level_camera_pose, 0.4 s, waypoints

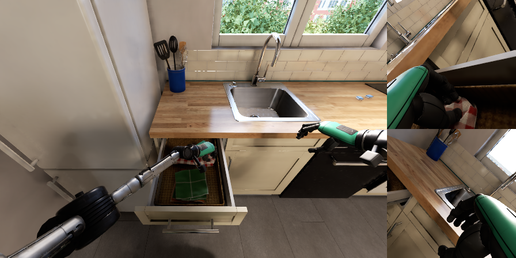R 407 384 364, -16 93 34, -39 -38 84, 42, tips 15 18 124, 21 75 126, 4 75 125, -13 75 122, -28 78 109. L 90 603 466, 26 94 21, -75 33 -57, 13, tips 15 -32 124, 21 -61 125, 4 -61 126, -13 -61 121, -28 -63 109. Base. Head 0 39. Camera 648, 0 66 75, 100 0 0
R602596341484593534461462584042t500500500i500500500m500500500r500500500l500500500 L522651367526594521425533443013t500500500i500500500m500500500r500500500l500500500 B500500500 E500500

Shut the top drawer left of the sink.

L521642365527594521425534443013t500499500i500501500 E501500
